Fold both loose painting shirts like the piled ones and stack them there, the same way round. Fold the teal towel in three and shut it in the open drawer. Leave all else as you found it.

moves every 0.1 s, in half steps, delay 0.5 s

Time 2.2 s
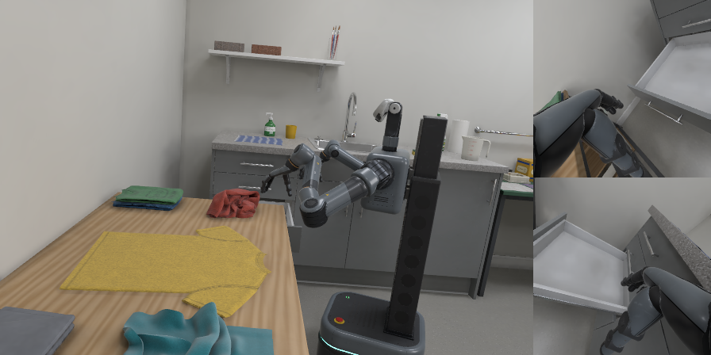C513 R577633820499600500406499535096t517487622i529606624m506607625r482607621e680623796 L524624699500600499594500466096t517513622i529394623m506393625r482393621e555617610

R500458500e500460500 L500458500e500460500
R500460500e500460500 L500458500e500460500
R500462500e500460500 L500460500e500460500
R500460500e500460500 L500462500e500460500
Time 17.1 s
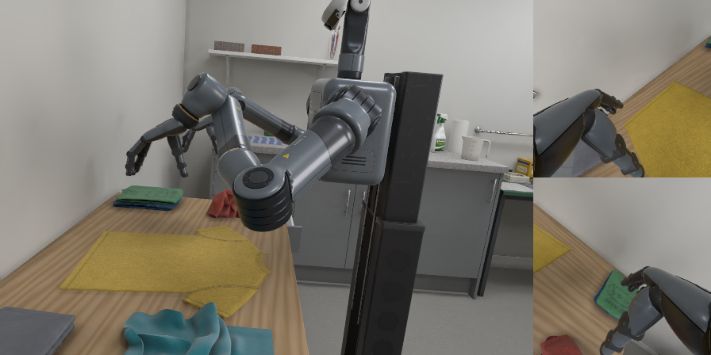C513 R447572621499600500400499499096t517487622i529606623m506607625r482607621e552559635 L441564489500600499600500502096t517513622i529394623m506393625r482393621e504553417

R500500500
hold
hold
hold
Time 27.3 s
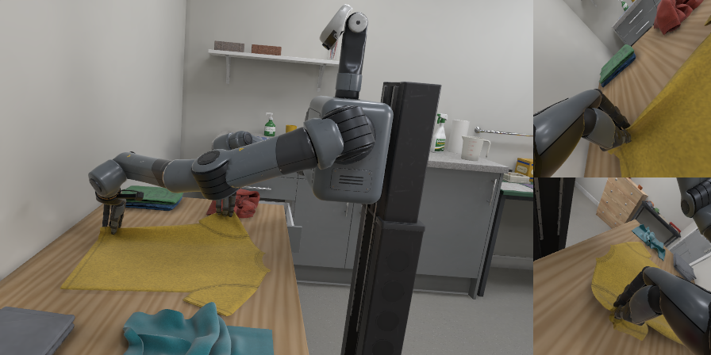C513 R479609564500600507508507401000t515539624i524551625m506551625r487548621e546575632 L397620538488599508515510402000t517464624i524448625m506449626r487453621e478557468

R504484476504502501500e502594355 L501494492504500501500
R504482462506500499500e481556384 L500494486504500501500
R502480444508500499500e459522435 L501492482506502501500
R502482432508500499500e452504469 L499494478506500501500
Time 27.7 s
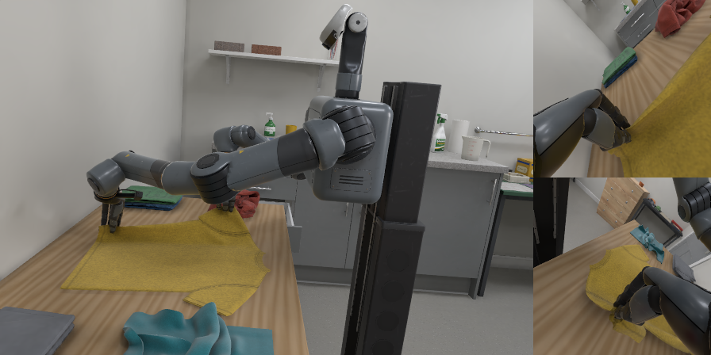C513 R480603557499599510508510401000t515539624i524551625m506551625r487548621e541579629 L397618536488599510515512402000t517464624i524448626m506449626r487453621e479558463

R507486426508500501500e452496485 L501496478506500501500
R510492449e468494497 L500498484
R505498479502500502500 L501498494502500500500
hold
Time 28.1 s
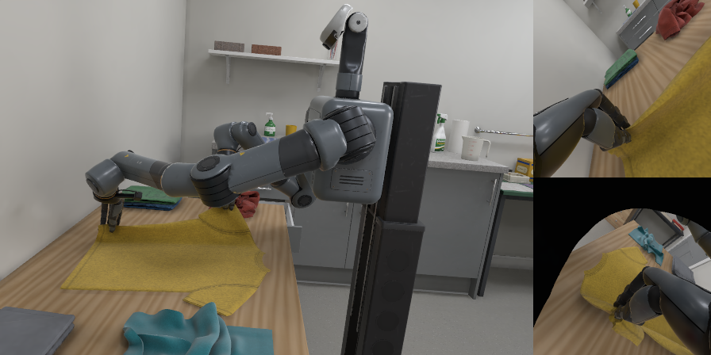C513 R480600550499599512508512401000t515539624i524551625m506551625r487548621e541598601 L397617534487598513515515402000t517464624i524448626m506449626r487453621e479558460

hold
hold
hold
R503502468502500500500e474488510 L501502490504500501500
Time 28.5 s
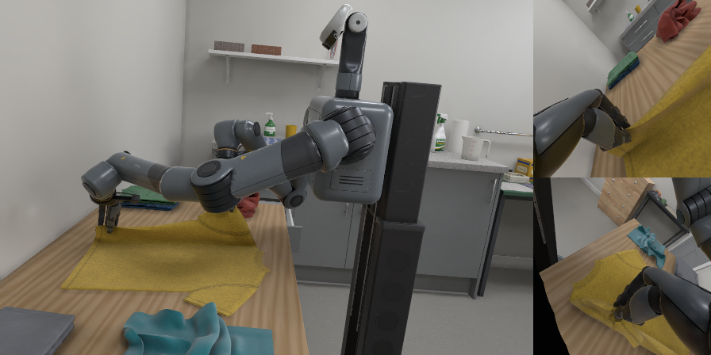C513 R482597537499598518508518402000t515539624i524551625m506551625r487548621e531598597 L397616530487598517515519403000t517464624i524448626m506449626r487453621e480560455

R505508438506500501500e446476520 L501502482506500501500
R504516430508500501500e434470520 L499504478506500501500
R504522434508502501500e439470513 L501504480508500501500
R505526442506502501500e456482495 L501508482508500499500
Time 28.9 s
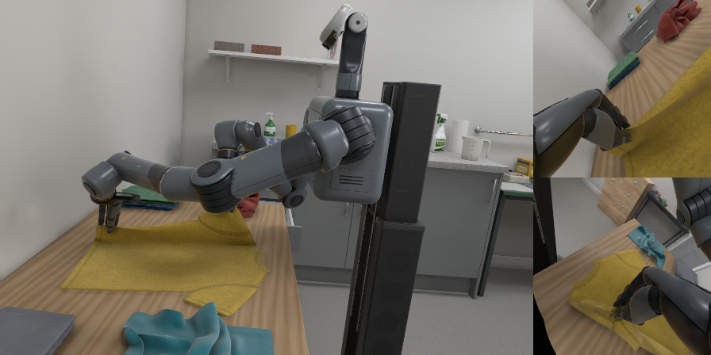C513 R482597538498598517508517402000t515539624i524551625m506551625r487548621e531598597 L397616530487598517515519403000t517464624i524448626m506449626r487453621e480560455

R505530450504500501500 L500508484506500501500
R505532456504500501500 L502508488504500501500
R504534460506500501500 L502510488504500501500
R503534466 L500510490506500501500
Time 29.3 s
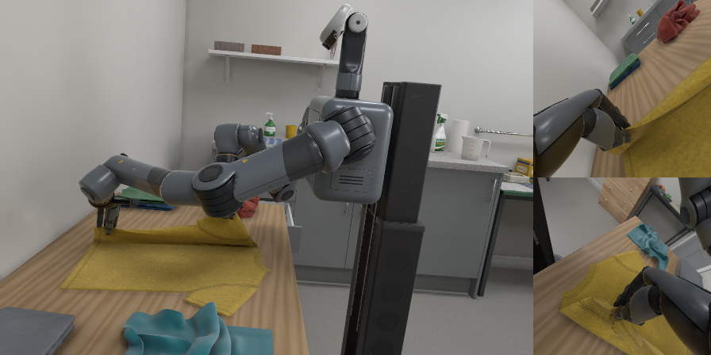C513 R483599527498598521508521403000t515539624i524551625m506551625r487548621e522594600 L397617527486597520515522404000t517464624i524448626m506449626r487453621e481561452

R502534472504500501500 L499508492506500501500
R501534478504500501500 L501508496504500501500
R503534482504500501500 L501508496504500501500
R502532488504500501500 L501508496504500501500
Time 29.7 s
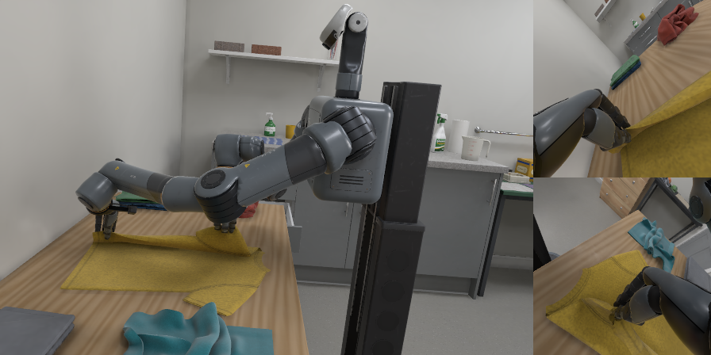C513 R484606515498596527508527404000t515539624i524551625m506551625r487548621e515592597 L398619524486596525515527405000t517464624i524448626m506449626r487453621e483563450

R501530490 L501508496
R501526492502500500500 L500508498502500500500
R503524496 L500506498504500501500
R500522498502500500500 L500506498
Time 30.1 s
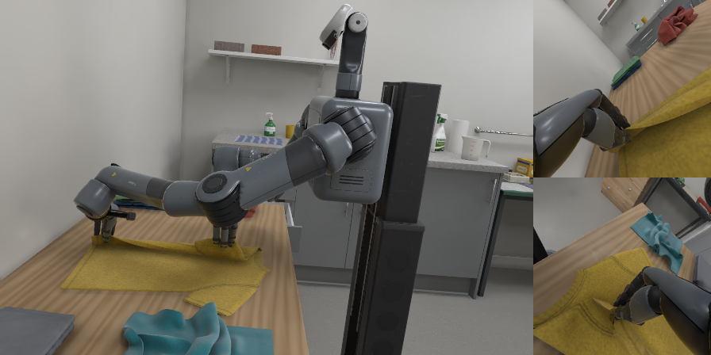C513 R484614509498595530508530405000t515539624i524551625m506551625r487548621e513592593 L398621522485595528515530406000t517464624i524447626m506449626r487453621e484565449

R500520498502500500500 L500504500502500500500
R500510498502500500500 L500502500
hold
hold
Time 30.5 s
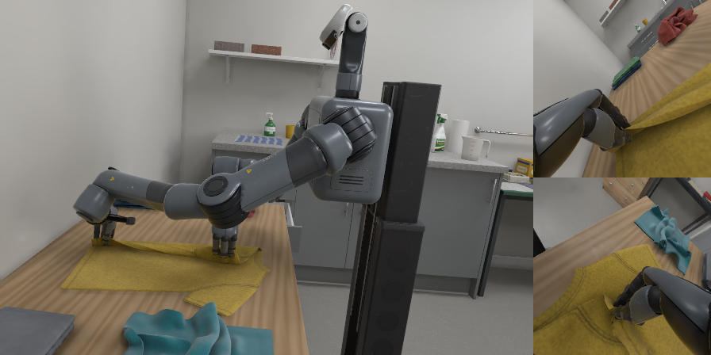C513 R485620507497594533508533406000t515539624i524551625m506551625r487548621e513593592 L398622522485594530514533407000t517464624i524447626m506449626r487453621e485566450

hold
hold
R500500498t507538479i498479489m500491494r500503501 L499500496t502481493i499510496m500505497r500496500
R501500494t504514493i500498498m500506499r499512501 L499500494t501497498i500495500m500491499r499485502
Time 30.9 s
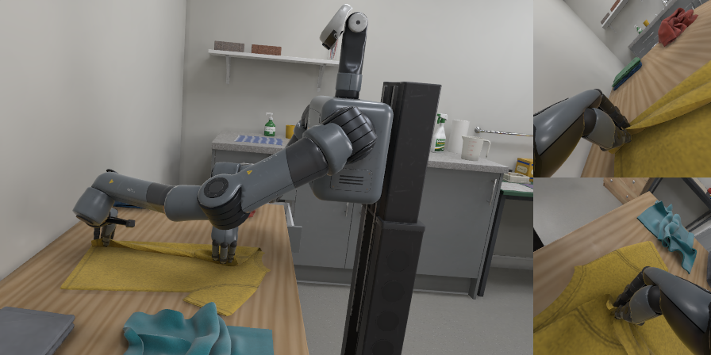C513 R485623507497594534508534406000t515539624i524551625m506551625r487548621e513593592 L398623521484594532514534407000t517464624i524447626m506449626r487453621e485567450

R501500492t502485500i502519501m500516500r498521501 L501500492t500514499i502482500m500480499r498476501
R501500490t502476500i502523500m500519500r498524501 L501500490t500520500i502479500m500478499r498475500
R501500490t502472500i502522498m500517500r499514499 L501500490t500519500i502480499m500482499r499486499
R499500492t500486500i501512499m500512500r499509499 L501500492t500509500i501490499m500491500r499493499
R499500492t500497500i500504500m500506501 L501500494
R501500492m500502500 L501498494
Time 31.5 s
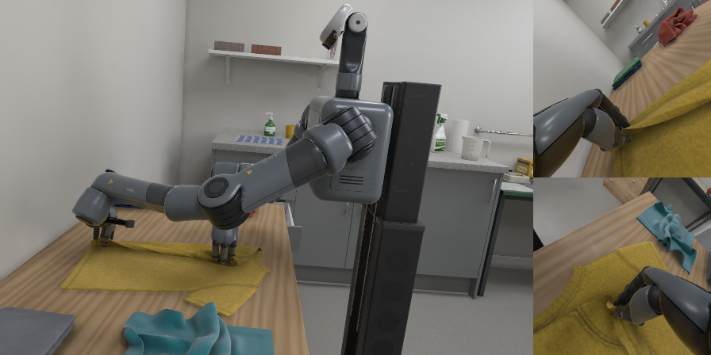C513 R485623507497594534508534406000t515540624i524553625m506554624r487552622e513593592 L398623521484594532514534407001t517464624i524446626m506447626r487447622e485567450

R501500492i500499500 L501498492
R501500490 L500500488
R500496476 L501498478
R499490464 L503494466
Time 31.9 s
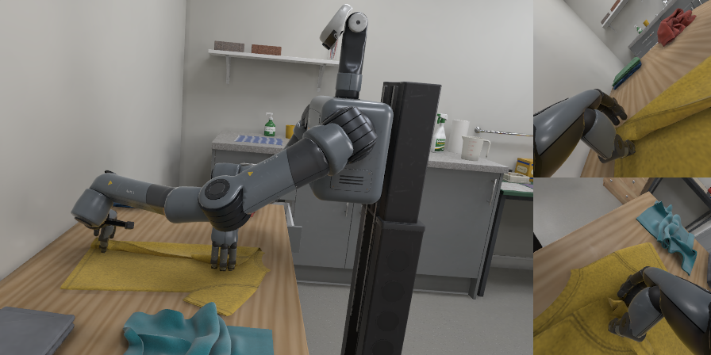C513 R485623505497594534508534406044t517515623i526577624m506575624r485574621e512593590 L398623519484594532514534407043t517483624i526423625m506423624r485424622e486567448

R499482469498502502500 L502488458498498500500e507494465
R498476484494506501500 L504482460496496499500e506490460
R496466497488510500500 L505468466492494497500
R493454503484512500500 L509456469488490496500
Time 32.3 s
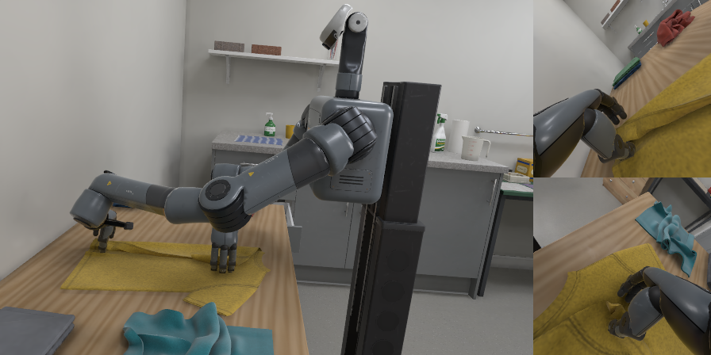C513 R485623503497594534508534406044t517516624i526577625m506577624r485577621e512593588 L398623517484594532514534407044t517483624i526423625m506423625r485423621e486567447

R489444504484514500500 L509444467486488498500
R485440504484516500500e509506497 L511442465484488498500
R483446504486514500500 L512446461486490496500
R481452505490512502500 L514450458491494495500
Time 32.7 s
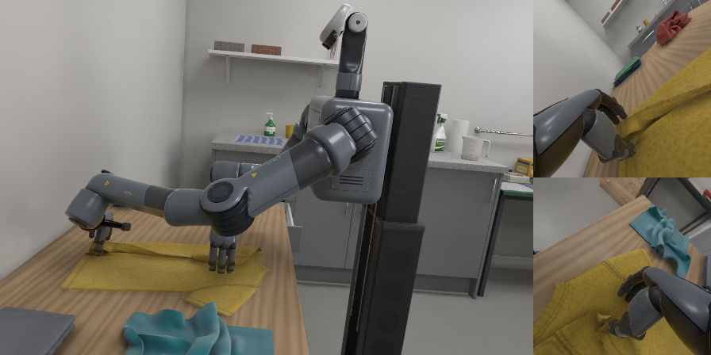C513 R485620497498595532506533406044t517516624i526577625m506577624r485577621e510593583 L399621509484594530516533407044t517483624i526423625m506423625r485423621e488566440

R478452513491512503500 L519452454493496493500
R473454520494510501500 L521454453493498493500
R468456526494510501500 L525456451493498493500
R463458533493512503500 L529458452493498493500e522466459
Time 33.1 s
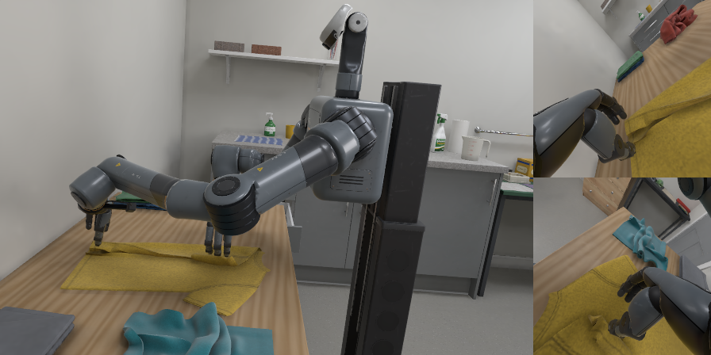C513 R483610497501598522497522403044t517516624i526577625m506577624r485577621e512594584 L400611502484596521523524406044t517483624i526423625m506423625r485423621e490561429

R462460541494510501500 L534458450493496493500
R459464546494510501500 L538460451495496493500
R456468548494510501500 L539466453495498493500
R454470552494510501500e490488527 L539468453493498493500
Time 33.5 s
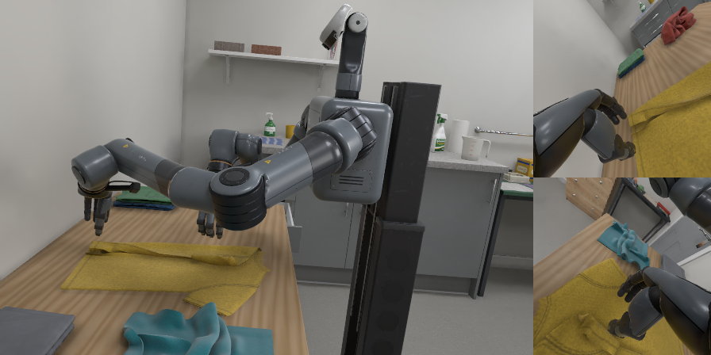C513 R477598499502599513487513402044t517516624i526577625m506577624r485577621e511593584 L405599491488598512529515406044t517483624i526423625m506423625r485423621e494555420

R452472553494508501500e486480542 L539470453493498493500
R454476554496508501500 L539476457495498493500
R456480552496508501500 L538480461495498493500
R458484548496508501500 L536482463497498493500
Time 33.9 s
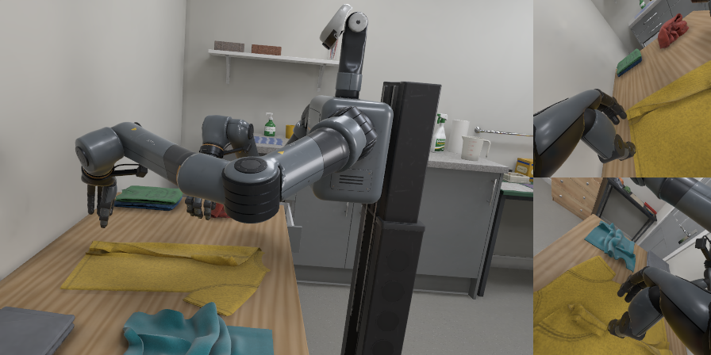C513 R469589508501600508479508403044t517516624i526577625m506577624r485577621e509592587 L412590480492599507532510406044t517483624i526423625m506423625r485423621e500548411

R463486543496506501500 L533486467497500495500
R468488538498506502500 L528488472497500495500
R478494523 L519494483
L505496495
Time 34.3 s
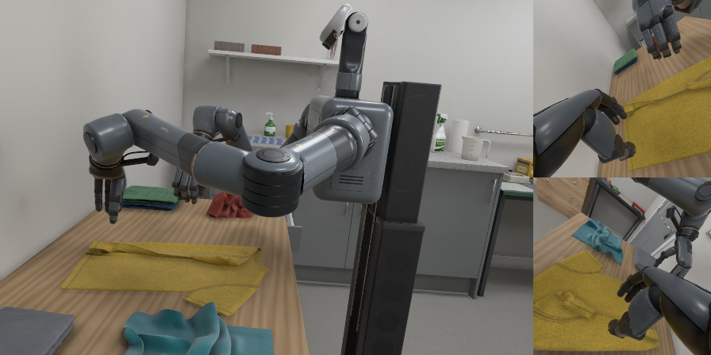C513 R458583519501600503472504404044t517516624i526577625m506577624r485577621e507588594 L421584470496600503534504406044t517483624i526423625m506423625r485423621e507543404

R500500500500500500500
hold
R498502502t499503500i500497500m500498500r500497500 L504502503498500500500t500496500i500503500m500503500r500504499
R485506504502498500500t500505499i500498500m500499500r500496500 L517504519496504499500t500495500i500505500m500505500r500505499
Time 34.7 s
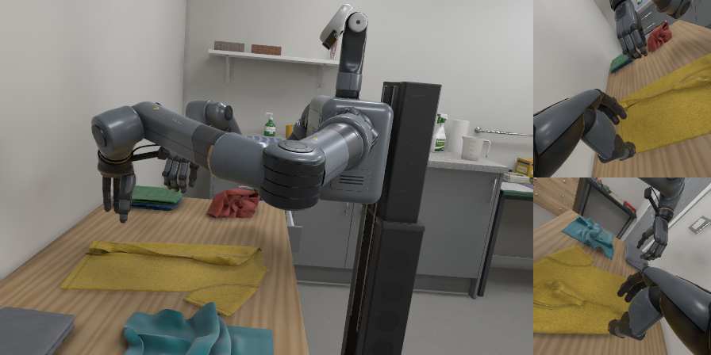C513 R450580528500600500467500405044t517516624i526577625m506577624r485577621e507587597 L429580463500600500535500406044t517483624i526423625m506423625r485423621e514538399

R471512508504494501500t501518496i499491498m500495499 L531506537496508499500t500499500i500502500m500502500
R460518510504492503500t500503500i500497500m500496500r500498500 L537510548494510499500t501491498i500504499m500503499
R454522511506492503500t500510498i499493499m500496499 L545514553492512499500t500499500i500502500m500502500
R450526511506492503500t499494502i500502501m500500501 L550520558492514501500t500493499i500504499m500503499
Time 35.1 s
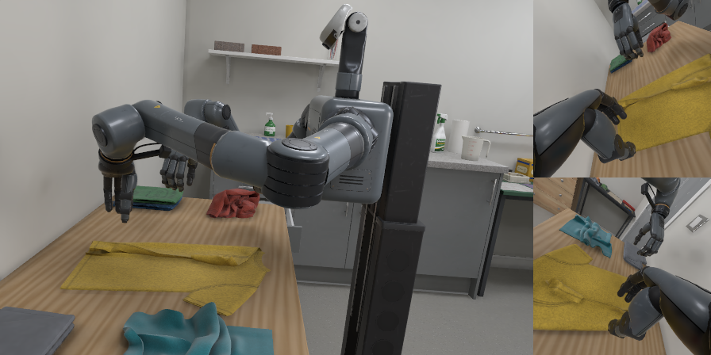C513 R449580529500600500467500406044t517516624i526577625m506577624r485577621e506587598 L430580462500600500535500406044t517483624i526423625m506423625r485423621e514538399

R448528510506490503500m500500501 L554524561492514501500t501488498i499507499m500505499e489504506
R448532508508490503500 L555528563492516499500t500502500i500499500m500499500
R446536508508490503500 L557532565490516499500i500497501m500498501
R444540508508488503500 L559538565490518499500
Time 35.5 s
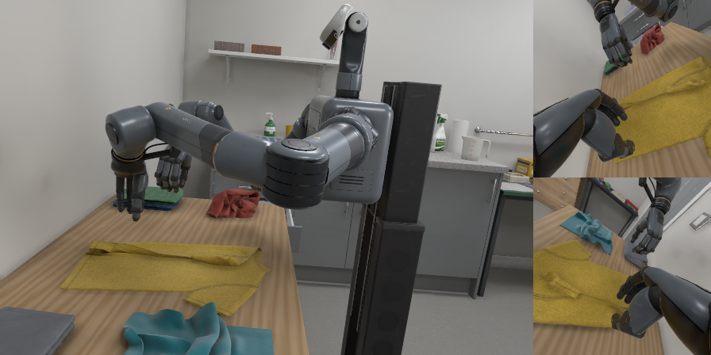C513 R444582530500600502470502405028t518527622i526571624m506573624r485573621e504585598 L434581468501600498532497405037t517480624i526426625m506426625r485428621e514538399

R444542508508488503500 L557542563490518499500
R447544506508488503500 L558546561490518499500
R449544504507490505500 L558546559490518499500
R453546501507490505500 L556548557490518499500
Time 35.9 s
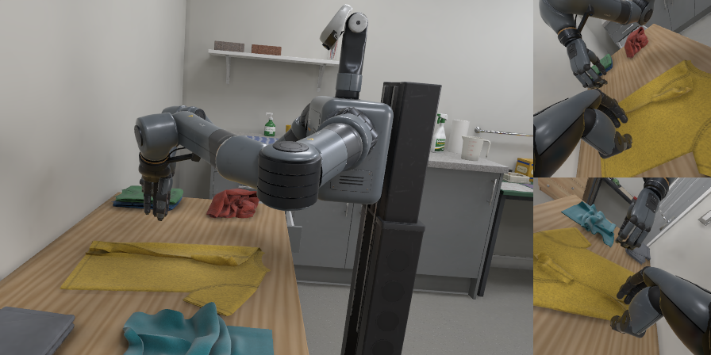C513 R432589533497600507477507403033t517523624i526572625m506572625r485572621e499581597 L446587482500600490520490403022t518470622i525432624m506431624r485428621e512540401

R455546501508490503500 L553548554490516499500
R460546500510490501500 L547548550492514499500
R462544498510492501500 L544546543492514501500
R468542497508494501500 L541548536490512500500
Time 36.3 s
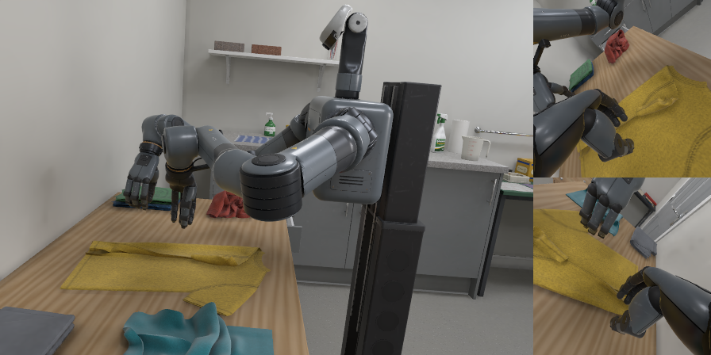C513 R420599534495599513486512402033t517522624i526572625m506572625r485572621e493577595 L458596496500598482507482402033t517478623i526428625m506428625r485428621e506546406

R472540496508496501500 L535548534490510500500
R476536496506496501500 L530546529492510501500
R481532495506496501500 L525540524494508501500
R489520494 L513526508498504502500
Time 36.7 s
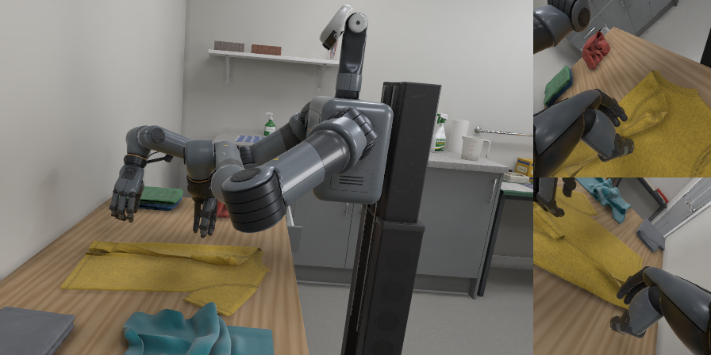C513 R410609535492598519493519402033t517522624i526572625m506572625r485572621e488573590 L470607508499597474494474403033t517478623i526428625m506428625r485428621e499554414

R497510493 L503512496
R501504492 L500504490
R501504490 L498502488500500500500
R501504490 L496502485
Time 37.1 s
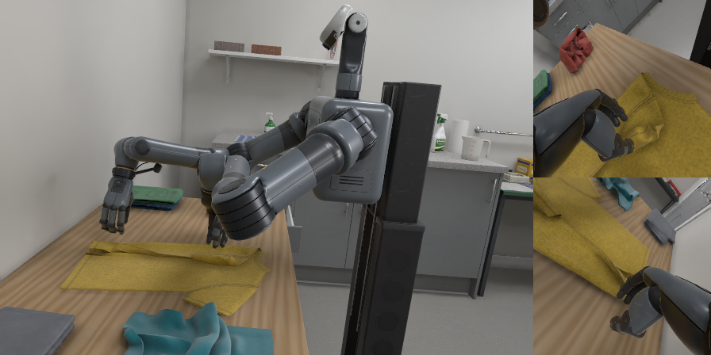C513 R404617534491597524497524403033t517522624i526572625m506572625r485572621e484569583 L476616514496595468487468406033t517478623i526428625m506428625r485428621e495561422

R502502488 L494504483
R502500484 L493502481
R503500482 L491500476
R503502478 L492500473
